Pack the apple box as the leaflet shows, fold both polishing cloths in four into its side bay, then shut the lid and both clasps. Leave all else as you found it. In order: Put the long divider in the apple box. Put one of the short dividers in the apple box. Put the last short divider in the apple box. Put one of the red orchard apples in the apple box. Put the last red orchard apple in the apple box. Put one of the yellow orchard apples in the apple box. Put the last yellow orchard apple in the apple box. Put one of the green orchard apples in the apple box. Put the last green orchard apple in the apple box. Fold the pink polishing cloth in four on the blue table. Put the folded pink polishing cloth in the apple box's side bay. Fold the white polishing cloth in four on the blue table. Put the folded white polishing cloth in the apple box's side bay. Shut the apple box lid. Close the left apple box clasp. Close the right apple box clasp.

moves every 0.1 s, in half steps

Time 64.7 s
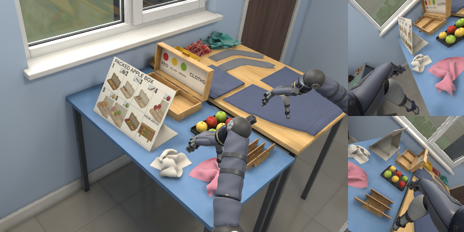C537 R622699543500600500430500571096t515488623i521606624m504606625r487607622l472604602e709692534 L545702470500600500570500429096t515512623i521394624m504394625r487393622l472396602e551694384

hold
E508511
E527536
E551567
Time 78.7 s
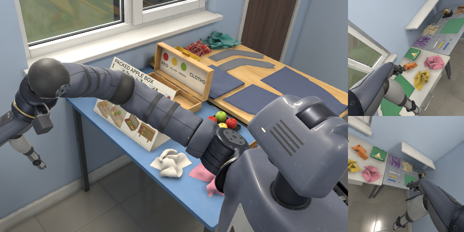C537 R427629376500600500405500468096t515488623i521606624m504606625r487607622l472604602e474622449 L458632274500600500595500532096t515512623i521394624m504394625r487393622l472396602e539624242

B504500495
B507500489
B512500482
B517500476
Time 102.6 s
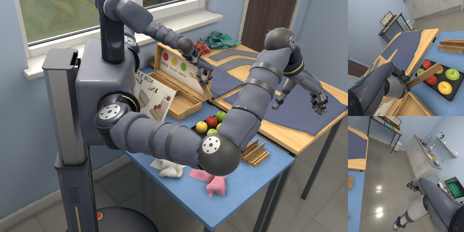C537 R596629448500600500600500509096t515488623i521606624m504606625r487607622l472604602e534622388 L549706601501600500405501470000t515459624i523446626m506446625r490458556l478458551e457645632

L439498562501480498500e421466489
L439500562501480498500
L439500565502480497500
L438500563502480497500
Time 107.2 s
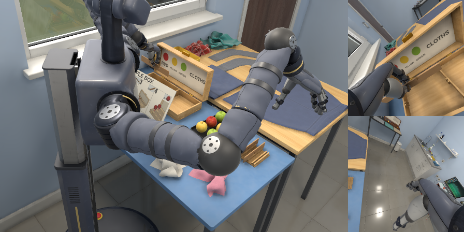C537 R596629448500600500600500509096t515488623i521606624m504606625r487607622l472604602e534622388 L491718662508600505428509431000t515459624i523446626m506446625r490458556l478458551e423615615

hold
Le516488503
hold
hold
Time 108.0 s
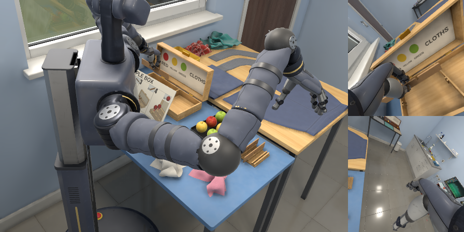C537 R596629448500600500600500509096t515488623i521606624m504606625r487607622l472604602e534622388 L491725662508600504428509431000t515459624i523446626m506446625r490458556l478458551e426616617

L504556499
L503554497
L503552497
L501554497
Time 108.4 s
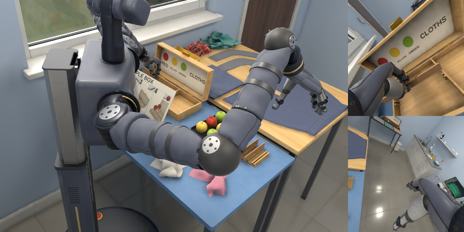C537 R596629448500600500600500509096t515488623i521606624m504606625r487607622l472604602e534622388 L492737661508600504428509431000t515459624i523446626m506446625r490458556l478458551e427626621

L502550499500502500500
L502532499
hold
hold
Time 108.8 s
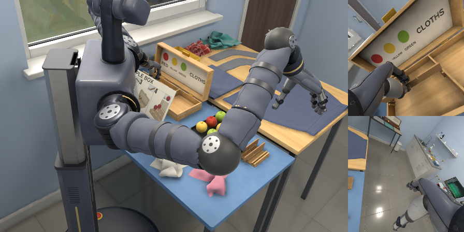C537 R596629449500600500600500509096t515488623i521606624m504606625r487607622l472604602e534622388 L492742661508600504427509432000t515459624i523446626m506446625r490458556l478458551e427633623

hold
L500498500
hold
L501502502
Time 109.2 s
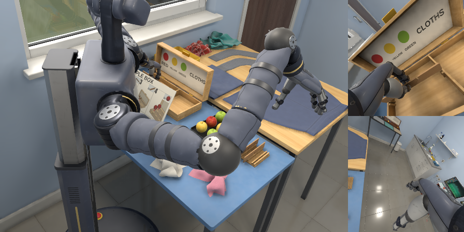C537 R596629448500600500600500509096t515488623i521606624m504606625r487607622l472604602e534622388 L492742661508600504427509432000t515459624i523446626m506446625r490458556l478458551e428632623

L498504501
L498506501
L500506500
L500506500
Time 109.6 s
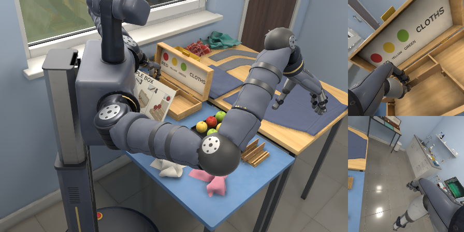C537 R596629448500600500600500509096t515488623i521606624m504606625r487607622l472604602e534622388 L492743661508600504427509432000t515459624i523446626m506446625r490458556l478458551e428634623

L500504500
L500504500
L500506500
L500506500
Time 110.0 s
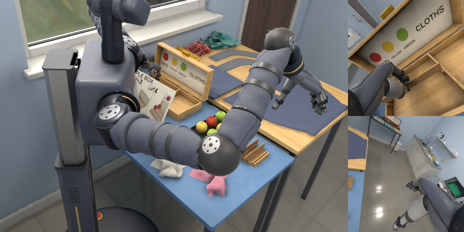C537 R596629448500600500600500509096t515488623i521606624m504606625r487607622l472604602e534622388 L492745661508600504427509432000t515459624i523446626m506446625r490458556l478458551e428635623

L500506500
L500506500
hold
L499502498
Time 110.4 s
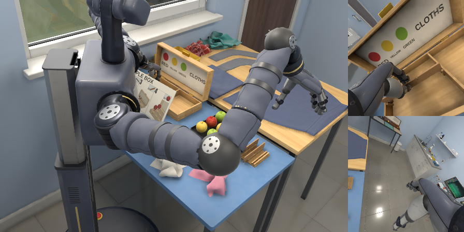C537 R596629448500600500600500509096t515488623i521606624m504606625r487607622l472604602e534622388 L492746661508600504427509432000t515459624i523446626m506446625r490458556l478458551e428636624

hold
L500500500
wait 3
L500502500
L500504500
L500506500
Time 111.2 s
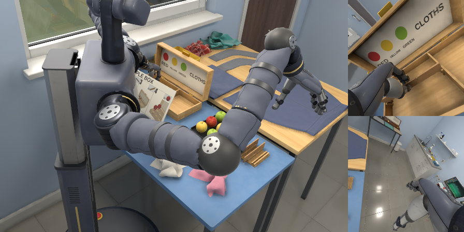C537 R596629448500600500600500509096t515488623i521606624m504606625r487607622l472604602e534622388 L492746662508600504427509432000t515459624i523446626m506446625r490458556l478458551e428636624

L499508498
L499510498
L500508500
L500508500
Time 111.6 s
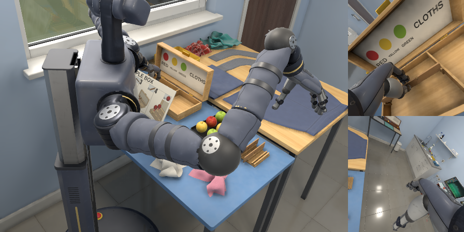C537 R596629448500600500600500509096t515488623i521606624m504606625r487607622l472604602e534622388 L492748661508600504427509432000t515459624i523446626m506446625r490458556l478458551e428638624

L500508500
L500508500
L500508500
L500508500
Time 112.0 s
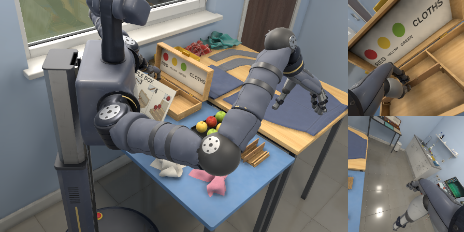C537 R596629448500600500600500509096t515488623i521606624m504606625r487607622l472604602e534622388 L492750661508600504427509432000t515459624i523446626m506446625r490458556l478458551e428640624

L500508500
L500508500
L498508501
L500506500
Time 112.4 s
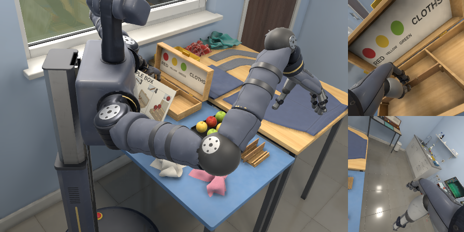C537 R596629448500600500600500509096t515488623i521606624m504606625r487607622l472604602e534622388 L492752661508600504427509432000t515459624i523446626m506446625r490458556l478458551e429641625

L500508500
L500508500e508502504
L500508500
L499506498
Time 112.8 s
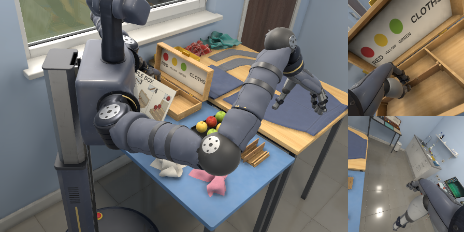C537 R596629448500600500600500509096t515488623i521606624m504606625r487607622l472604602e534622388 L492754662508600504427509432000t515459624i523446626m506446625r490458556l478458551e430642625

hold
L500500500t503474488i498514494m499512494r500499499 B500500500
hold
hold
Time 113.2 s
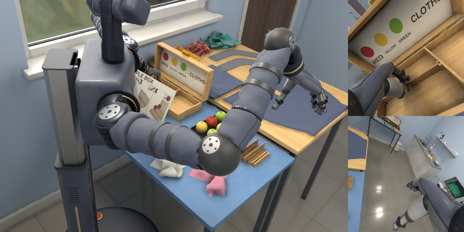C537 R596629448500600500600500509096t515488623i521606624m504606625r487607622l472604602e534622388 L492754662508600504427509432000t515460624i526447626m506446625r490457556l478458551e429642625

Li496512495
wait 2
L502500499t501484494i497507498m499507497
Lt500497499i500501499m500501499
Lt500501500i500499500m500499500
Lt500502500i501498500m500498500
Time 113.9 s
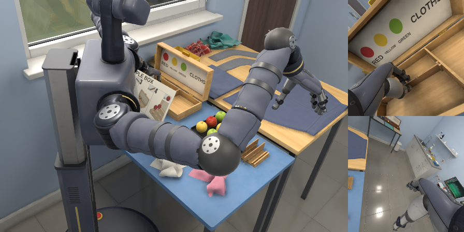C537 R596629448500600500600500509096t515488623i521606624m504606625r487607622l472604602e534622388 L492754661508600504427509432001t515461624i526445626m506445625r490457556l478458551e430642625

Lt500503500i500497500m500497500
Lt500506500i501492500m500494500r500501501l500501501
Lt500506500i499494500r500501502l500500503
Lt500504500i498496500r500501505l500501504
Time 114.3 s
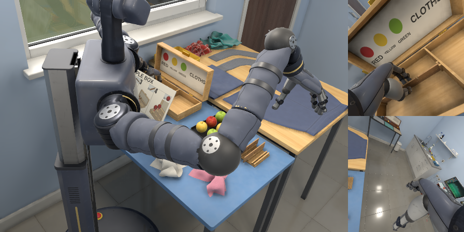C537 R596629448500600500600500509096t515488623i521606624m504606625r487607622l472604602e534622388 L492754661508600504427509432013t515467624i526439626m506439625r490458557l478459552e430642625

Lr500501504l501502506
Lr500501507
Ll500500502
Lr500501504l500500502
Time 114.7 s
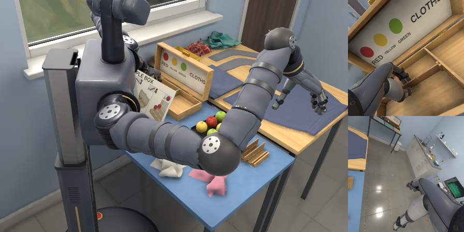C537 R596629448500600500600500509096t515488623i521606624m504606625r487607622l472604602e534622388 L492754661508600504427509432015t515468624i524438626m506438626r490459564l478460558e430642625

Lr500500502
Lr500500501
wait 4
L497500499
hold
hold
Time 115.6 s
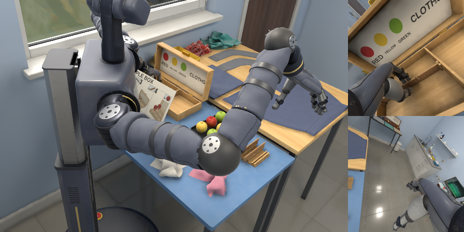C537 R596629448500600500600500509096t515488623i521606624m504606625r487607622l472604602e534622388 L492754661508600504427509432015t515468624i524438626m506438626r490460566l478460559e429642625

hold
L500486500
L500474500
L500466500
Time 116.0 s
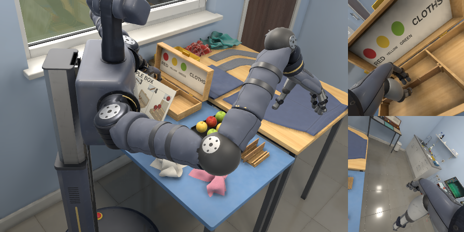C537 R596629448500600500600500509096t515488623i521606624m504606625r487607622l472604602e534622388 L492750661508600504427509432015t515468624i524438626m506438626r490460566l478460559e429640625

L500462500501500502500
L501456497499502504500
L502448495498504505500
L502442495496504506500
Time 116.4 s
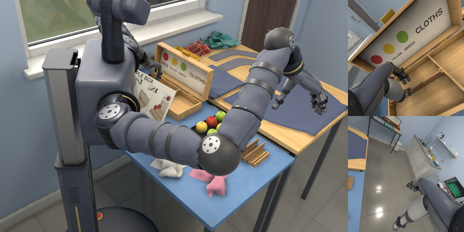C537 R596629448500600500600500509096t515488623i521606624m504606625r487607622l472604602e534622388 L492740661505600503426506433015t515468624i524438626m506438626r490460566l478460559e429630623

L502440495496504506500
L502440495496504508500
L503444497496502508500
L503466497497502503500
